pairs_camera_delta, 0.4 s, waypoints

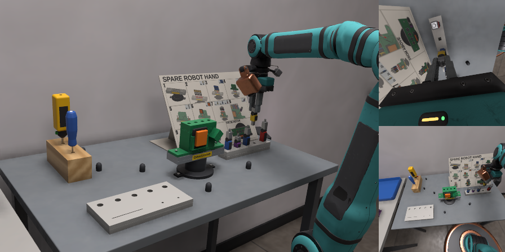R 240 -65 1340, -7 96 28, 63 26 -73, 17. Camera 474, 7 -96 -29

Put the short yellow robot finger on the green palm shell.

position x=-109 y=-43 z=-133 rotation rx=-0.1 ry=-0.1 rz=+0.1 grip=-17
